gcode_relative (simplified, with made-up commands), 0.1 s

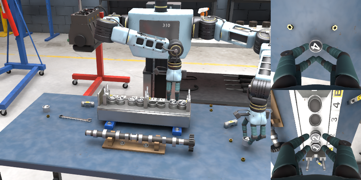R 336 96 951, 0 1 -100, -100 1 0, 32, tips 18 -24 131, 19 24 131, -19 24 131, -19 -24 131. L 476 427 849, 0 0 -100, -97 -25 0, 29, tips 18 22 131, 19 -23 131, -19 -7 126, -19 7 126. Base. Camera 1534 145 1516, -90 -17 -41, -18 98 -1

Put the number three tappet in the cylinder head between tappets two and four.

T1 G91 G1 X-0.8 Y-13.5 Z10.9 A0.0 B0.1 C-0.5 S31.8
T2 G91 G1 X-3.8 Y-8.7 Z13.2 A0.0 B0.0 C-0.5 S14.1
